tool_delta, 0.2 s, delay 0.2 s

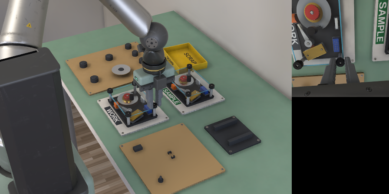R 12 797 1030, 0 100 0, 88 0 47, 17. Base. Camera 1657, -1 60 80, 100 2 0

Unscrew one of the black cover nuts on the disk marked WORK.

R501501500500500390493
